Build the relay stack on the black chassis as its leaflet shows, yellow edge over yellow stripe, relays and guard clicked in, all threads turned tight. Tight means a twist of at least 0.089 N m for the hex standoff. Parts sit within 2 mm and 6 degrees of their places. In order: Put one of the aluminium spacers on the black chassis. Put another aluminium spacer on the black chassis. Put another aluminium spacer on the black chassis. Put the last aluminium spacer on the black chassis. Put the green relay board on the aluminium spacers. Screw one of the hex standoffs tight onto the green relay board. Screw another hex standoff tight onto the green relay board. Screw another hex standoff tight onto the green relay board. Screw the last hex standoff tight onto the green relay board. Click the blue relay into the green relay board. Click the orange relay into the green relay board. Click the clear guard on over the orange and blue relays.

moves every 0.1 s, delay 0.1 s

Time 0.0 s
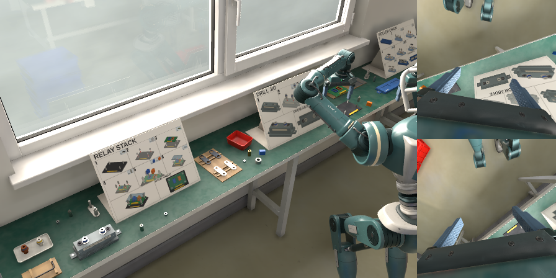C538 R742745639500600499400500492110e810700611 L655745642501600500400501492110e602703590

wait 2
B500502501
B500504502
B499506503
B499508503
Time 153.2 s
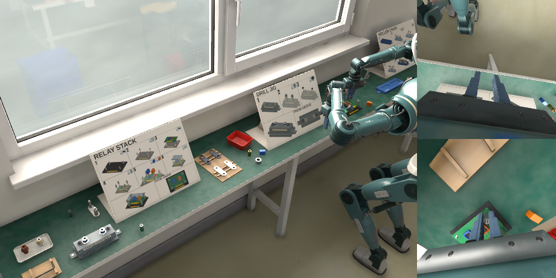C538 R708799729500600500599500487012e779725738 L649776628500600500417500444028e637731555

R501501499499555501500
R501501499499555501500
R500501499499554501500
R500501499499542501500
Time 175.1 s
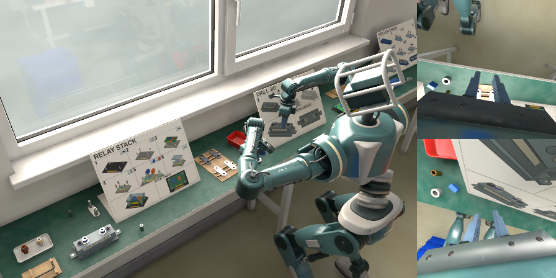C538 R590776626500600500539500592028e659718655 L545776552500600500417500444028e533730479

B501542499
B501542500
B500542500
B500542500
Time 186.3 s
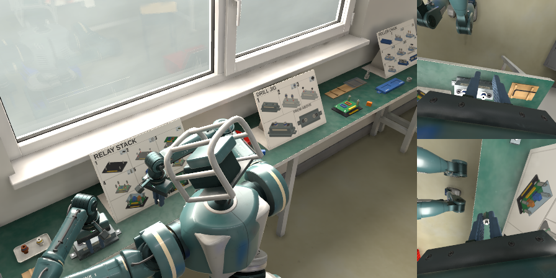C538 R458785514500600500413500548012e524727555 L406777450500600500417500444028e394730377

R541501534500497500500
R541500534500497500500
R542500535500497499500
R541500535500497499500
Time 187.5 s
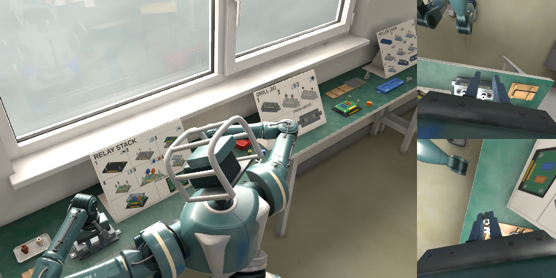C538 R509786556500600499407500537012e585731555 L406777450500600500417500444028e394730377

R507500506
hold
hold
hold
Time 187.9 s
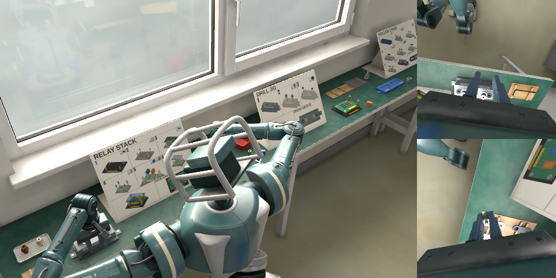C538 R511786558501600500407501537012e586731554 L406777450500600500417500444028e394730377

hold
B500498500
B500495500
B500492500
B500490500
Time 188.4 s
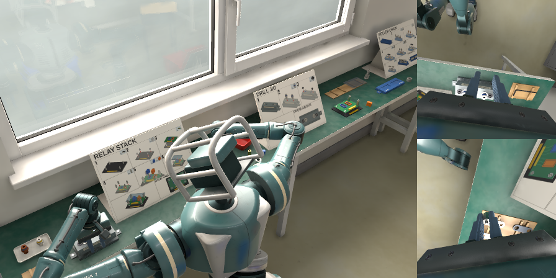C538 R513786559501600500407501537012e587731555 L408777451500600500417500444028e396730378

B500487500
B500485500
B499482500
B499480500
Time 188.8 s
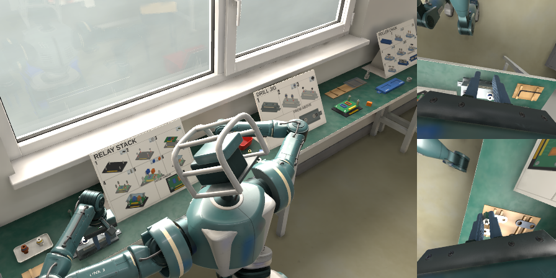C538 R518786563501600500407501537012e592731559 L413777455500600500417500444028e401730382

R500500500 B499478499
B500476499
B500474500
B500472500
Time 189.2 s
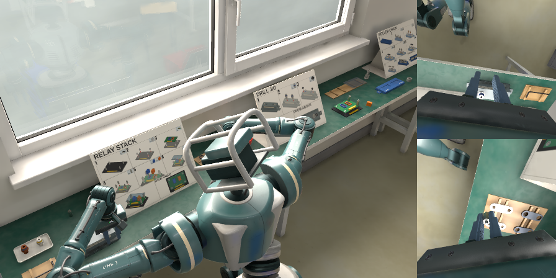C538 R526786569501600500407501537012e601731565 L421777461500600500417500444028e409730388

B499471500
B499469499
B499467499
B500465500
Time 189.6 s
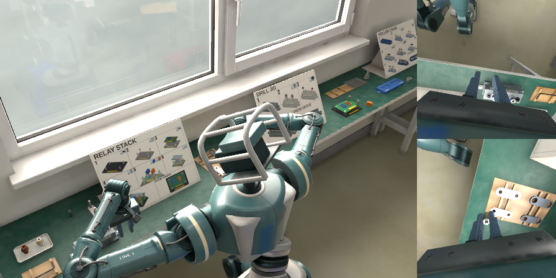C538 R537786577501600500407501537012e612731573 L432777469500600500417500444028e420730396

B500464500
B499463500
B499462499
B499461499
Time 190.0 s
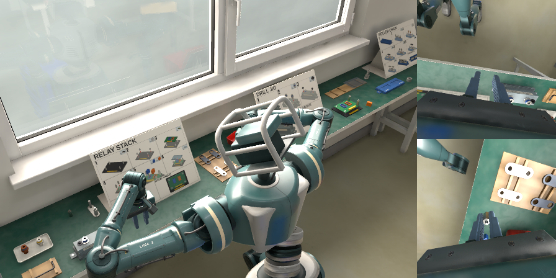C538 R550786586501600500407501537012e624731582 L445777478500600500417500444028e432730406

B499460500
B499460500
B500459500
B500459499
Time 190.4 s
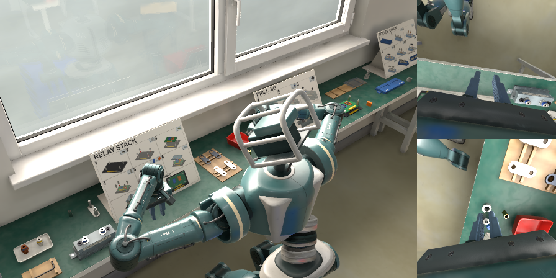C538 R564786596501600500407501537012e638731592 L459776489500600500417500444028e446730416

B499459499
B499460499
B499460500
B499460500
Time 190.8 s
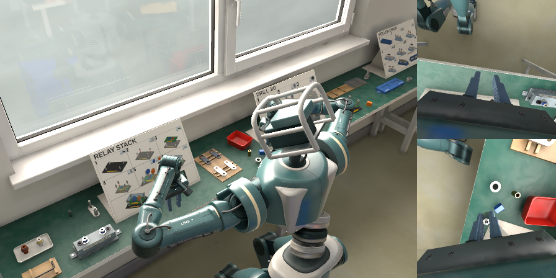C538 R579786606501600500407501537012e653731602 L473777499500600500417500445028e460730426

B499461500
B499462499
B500462499
B500463500
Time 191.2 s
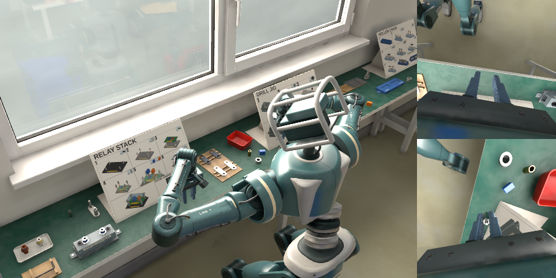C538 R592786616501600500407501537012e666731612 L486777509500600500417500445028e474730436

B499465500
B499466500
B499468499
B500469499
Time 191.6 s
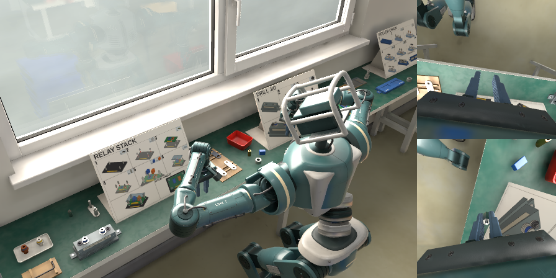C538 R604786625501600500407501537012e679731620 L498776518500600500417500445028e486730445

B500471500
B500473500
B499475500
B499477500
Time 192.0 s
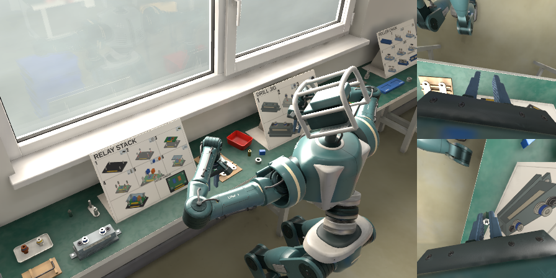C538 R614786632501600500407501538012e688731627 L508776525500600500417500445028e495730452

B499480500
B500482499
B500484499
B500486500
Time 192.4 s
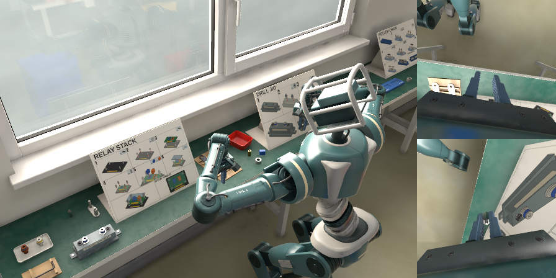C538 R621786636501600500407501538012e695731632 L514777530500600500416500445028e501730457

B500489500
B500491500
B500494500
B500497500
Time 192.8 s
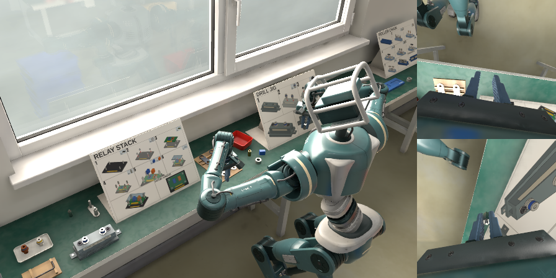C538 R624786639501600500407501538012e698731634 L518776532500600500416500445028e505730459

hold
hold
R506500505
R514500512500499501500
